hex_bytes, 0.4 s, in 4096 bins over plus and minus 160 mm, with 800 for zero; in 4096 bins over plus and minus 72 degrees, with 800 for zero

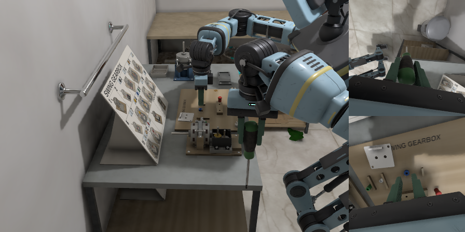R 83 666 1240, 0 100 0, 7 0 100, 23. L 166 484 701, 1 100 0, -98 1 21, 31. Base. Camera 721, -2 51 86, 100 3 0

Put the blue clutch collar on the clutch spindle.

802801903800800800CA5800800800800800800FFF800800800
